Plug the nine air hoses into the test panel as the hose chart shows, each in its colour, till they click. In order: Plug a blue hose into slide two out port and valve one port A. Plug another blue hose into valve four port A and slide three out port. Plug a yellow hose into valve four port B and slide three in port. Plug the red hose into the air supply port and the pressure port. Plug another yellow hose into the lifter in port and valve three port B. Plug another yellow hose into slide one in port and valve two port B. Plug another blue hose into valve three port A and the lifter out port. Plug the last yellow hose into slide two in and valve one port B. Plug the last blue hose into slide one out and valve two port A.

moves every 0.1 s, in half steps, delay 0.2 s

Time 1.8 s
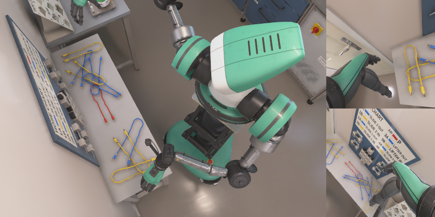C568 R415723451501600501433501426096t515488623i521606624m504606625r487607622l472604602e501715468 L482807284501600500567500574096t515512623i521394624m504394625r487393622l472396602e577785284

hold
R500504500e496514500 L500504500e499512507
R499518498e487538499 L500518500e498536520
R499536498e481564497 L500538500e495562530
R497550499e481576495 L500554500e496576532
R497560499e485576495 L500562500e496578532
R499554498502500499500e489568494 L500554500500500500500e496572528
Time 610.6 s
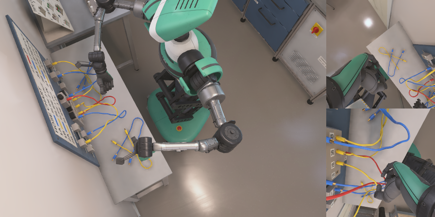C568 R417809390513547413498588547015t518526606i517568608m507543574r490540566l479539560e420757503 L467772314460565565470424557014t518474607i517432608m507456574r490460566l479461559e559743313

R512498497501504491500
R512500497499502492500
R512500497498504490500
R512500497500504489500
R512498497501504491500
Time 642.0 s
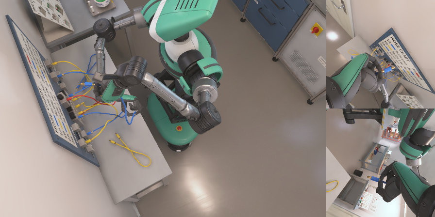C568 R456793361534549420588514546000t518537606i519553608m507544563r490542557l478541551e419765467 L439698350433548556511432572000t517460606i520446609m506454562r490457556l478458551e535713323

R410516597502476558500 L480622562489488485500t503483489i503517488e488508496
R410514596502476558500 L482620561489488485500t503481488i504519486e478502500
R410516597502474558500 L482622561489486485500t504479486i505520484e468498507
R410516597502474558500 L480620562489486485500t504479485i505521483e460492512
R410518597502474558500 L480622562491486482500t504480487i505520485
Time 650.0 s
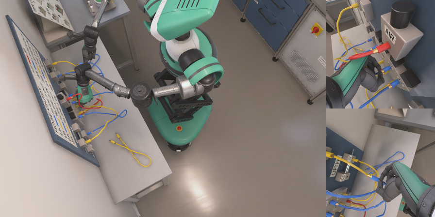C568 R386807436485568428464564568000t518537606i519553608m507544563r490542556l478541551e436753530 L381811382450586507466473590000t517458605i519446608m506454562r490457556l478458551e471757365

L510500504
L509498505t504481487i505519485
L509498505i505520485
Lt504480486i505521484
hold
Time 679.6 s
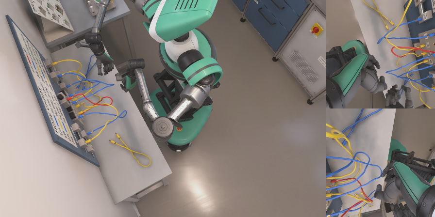C568 R414807418503554416525581553014t517526606i517568608m506544574r490540566l478539559e431754524 L436797404428557540470423556015t517474607i517432608m506456574r490460566l479461559e496756326

R510496494500504494500
R508496494499504492500
R510496494499502492500
R510496494500502494500
R510496494500502494500
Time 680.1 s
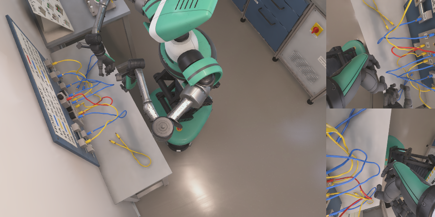C568 R417806416505553416532579552014t517526606i517568608m506544574r490540566l478539559e430754523 L436797404428557540470423556015t517474607i517432608m506456574r490460566l479461559e496756326

R510496494498502494500
R510496492497504493500
R510496494499504492500
R508498494
hold
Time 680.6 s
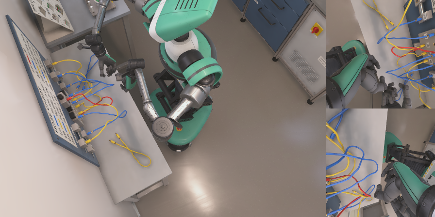C568 R419805415505552415538578550014t517526606i517568608m506544574r490540566l478539559e430754522 L436797404428557540470423556015t517474607i517432608m506456574r490460566l479461559e496756326

hold
hold
R525492483497508482500 L496518463490514496500t500498500i500503500
R554486463496516463500 L490538424479528491500t500496500i501505500
R579486444494520448500 L488556388470538491500t500496500i501505500
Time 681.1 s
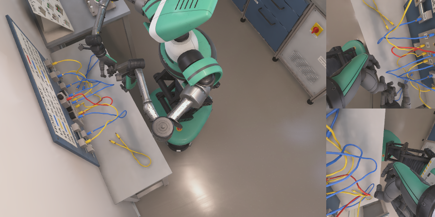C568 R421804413506551414543576549014t517526606i517568608m506544574r490540566l478539559e429755521 L436798402430559540471425559014t517474607i517433608m506456574r490460566l479461559e497756325

R587494434492522445500e481514465 L491560378466544490500t500496500
R591502428491524441500e480518463 L489564375463546494500
R593510427491524441500 L488562377462546496500t500498500
R595516426490524439500 L488564377461546499500t500500498i500504498m500500499r500500499
R594516424490522439500 L488562375460546503500t500501500i500501500m499500500r500499500e563506480
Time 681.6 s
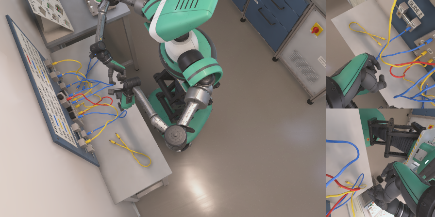C568 R440803398510543410578553534014t517526606i517568608m506544574r490540566l478539559e424758512 L434812376448574543491445583007t517469607i518438608m506456574r490460566l479461559e515757315

R593516427491522441500 L489564375460548508500t500499499i500502499r500499500e568502481
R587514432493522447500 L490564376461548512500t501495498i501504498m500500498r500500498l500500498
R570510445493518457500 L488570386466544512500t500499500i500499500m500500501r500501500l500501500
R550506460493512468500 L485576405470536512500m500500501r500500501l500500501
R528504478495508483500 L485578441480524510500i499497502
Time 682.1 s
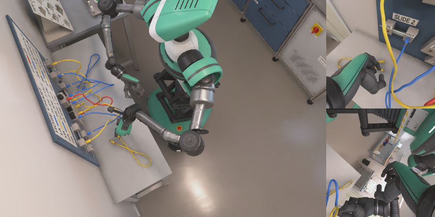C568 R463807380511533406598510515014t517526606i517568608m506544574r490540566l478539559e422772501 L432829345461585535529475592002t518466605i519442606m506456573r490460565l479461558e531759311

L484572476490512506500
L488544498
hold
L499500503
hold
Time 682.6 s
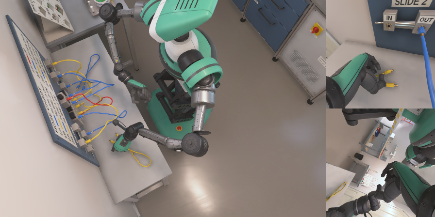C568 R467807376509529405600500510014t517526606i517568608m506544574r490540566l478539559e422776499 L429845334462587531544488589005t518467606i518439608m506456574r490459566l479461560e530765311

hold
hold
L491516499
L483534496
L486540497
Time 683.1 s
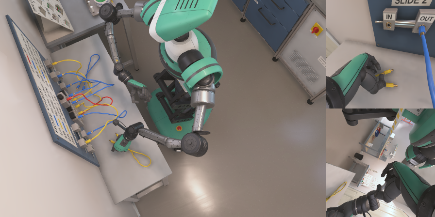C568 R468807376509529405600500510014t517526606i517568608m506544574r490540566l478539559e422776499 L428846334461587531544488589005t518467606i518439608m506456574r490459566l479461560e529765312

L493534499
L499530503
L502526504
L504518505
L504518505502500499500
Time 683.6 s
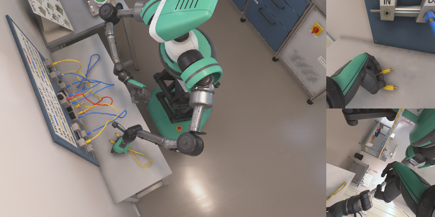C568 R468807376509529405600500510014t517526606i517568608m506544574r490540566l478539559e422776499 L426853333461587531544488589004t518467606i518440607m506456574r490459566l479461560e526769313

Li499498502
Lt499501501r500501499
hold
Lt499496501i500503502
Li500503501
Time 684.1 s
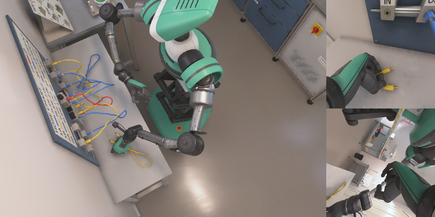C568 R468807376509529405600500510014t517526606i517568608m506544574r490540566l478539559e422776499 L426853333460586531544488589004t518467606i518440607m506456574r490460566l479461560e526769313

Lt500496500i500503501r500499501
L504516505t500502499i500503501
Lt500499498i500502500r500499500
Lt502490493i502510495m500500497r500499498l500500498
Lt502480488i503516489r500500497
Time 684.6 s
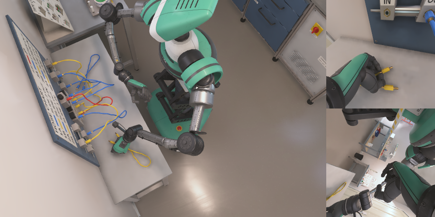C568 R468807376509529405600500510014t517526606i517568608m506544574r490540566l478539559e422776499 L426853334461587530544489589000t517465606i519444607m506457574r490460566l479461560e526769313

Lt503479487i504518488m500500497r500500497l501500497
Lm500500497r500500497
Lm500500497r500500497l501499497
Li504519487m500500497r500500497
Lt503479486m500500497l500500498
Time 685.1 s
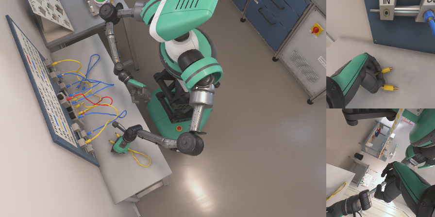C568 R468807376509529405600500510014t517526606i517568608m506544574r490540566l478539559e422776499 L426853334460587530544489589000t517462605i519444607m506456569r490460562l479460556e526769313

Lm500500497r500499497l500500498
hold
Lm500500497r500499497l500499498
hold
hold
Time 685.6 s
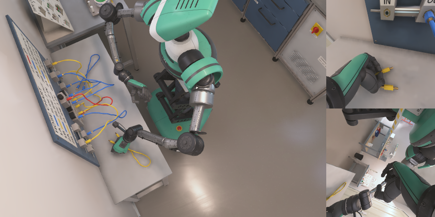C568 R468807376509529405600500510014t517526606i517568608m506544574r490540566l478539559e422776499 L426853334460586531544489589000t517462605i519444607m506456565r490459557l478459553e526770313

L503468503502500499500m500499499r499499499l500499499e508478494
L503418503503504501500e523456488
L504374505506508504500t504479485i505520485r500499499
L515368511511512500500
L521362515513516499500
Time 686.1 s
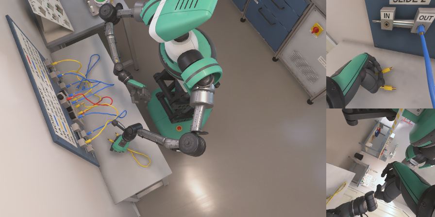C568 R467807376509529405600500510014t517526606i517568608m506544574r490540566l478539559e422776499 L427840334460585533546488588000t517462606i519444608m506455563r490458556l478458551e530763311

L522362517513518499500
L522362517515518500500
L522362517514518498500
L523360514514518498500e542464502
L524362516514518498500e529464503
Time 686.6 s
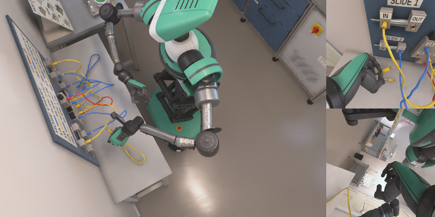C568 R467807376509529405600500510014t517526606i517568608m506544574r490540566l478539559e422776499 L432806338465581547557478579000t517462606i519444608m506455563r490458556l478458551e544753310

L525362518514516498500
L527364519514516497500
L529364523514518497500
L533368523514518497500
L537372526514518497500
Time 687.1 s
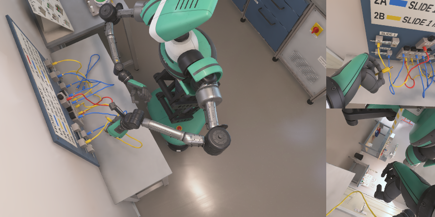C568 R468807376509529405600500510014t517526606i517568608m506544574r490540566l478539559e422776499 L439769344474575561567468567000t517462606i519444608m506455563r490458556l478458551e550746311

L540376529513516495500
L543380530513516495500e494464507
L545384531513516495500
L548386532513516495500
L549390534513516495500
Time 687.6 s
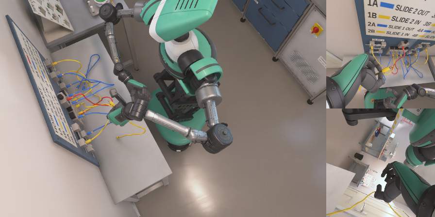C568 R467807376509529405600500510014t517526606i517568608m506544574r490540566l478539559e422776499 L449742350484569571573460556000t517461606i519444608m506455563r490458556l478458551e549738312

L549392534510514494500
L549398534510514494500
L543414532508512494500
L534434525507510495500e491470510
L521462513
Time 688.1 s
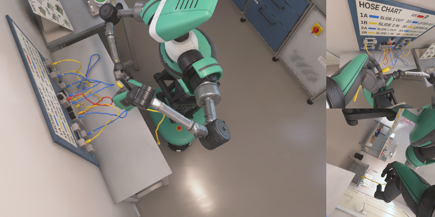C568 R468807376509529405600500510014t517526606i517568608m506544574r490540566l478539559e422776499 L461715359496562578576451543000t517461606i519444608m506455563r490458556l478458551e545731314

L509484505t503482489i504518488m500499499r499499499l500500499
Lt502486492i503514491m500499498
L500500500502500499500t501490495i502511494
L500500500
Lm500500501
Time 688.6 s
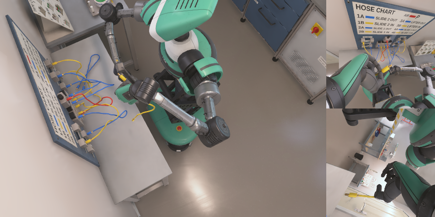C568 R467807376509529405600500510014t517526606i517568608m506544574r490540566l478539559e422776499 L463712360498561579576450540000t518461606i521445608m506454561r489457555l478458550e544728315

hold
hold
hold
hold
hold
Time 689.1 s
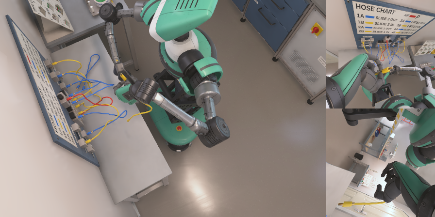C568 R468807376509529405600500510014t517526606i517568608m506544574r490540566l478539559e422776499 L463712360498561579576450540000t517462607i523446608m506454562r489457555l478458550e544728315

hold
hold
hold
hold
hold
